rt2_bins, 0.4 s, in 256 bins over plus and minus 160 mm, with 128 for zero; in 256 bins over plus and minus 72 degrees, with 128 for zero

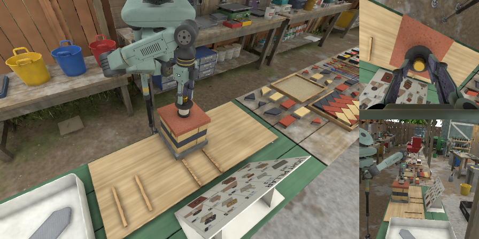R 624 73 294, 0 0 -100, -73 68 0, 44. Base. Camera 1176 -17 715, -70 9 -70, 12 99 1

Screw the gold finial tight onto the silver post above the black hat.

0 128 128 128 128 128 128 255 128 128 128
